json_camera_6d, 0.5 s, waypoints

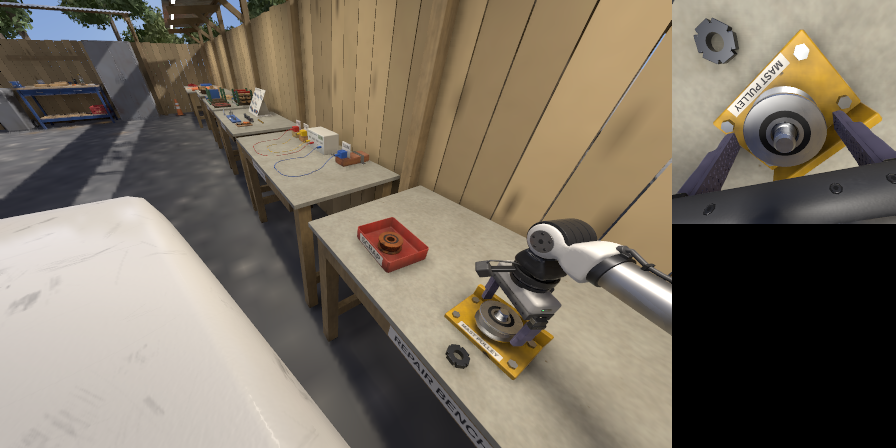R 373 206 504, 1 81 59, 0 -59 81, 102. Base. Camera 537, 0 -81 -59
{"arm": {"position": [0.373, 0.206, 0.504], "rotation": [-1.000, 0.003, 0.005, 0.003, -0.587, 0.810], "gripper": 0.102}, "base": [0.000, 0.000, 0.000]}

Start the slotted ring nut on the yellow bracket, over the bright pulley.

{"arm": {"position": [0.370, 0.178, 0.481], "rotation": [-0.950, 0.187, -0.249, -0.312, -0.554, 0.772], "gripper": 0.102}, "base": [0.000, 0.000, 0.000]}
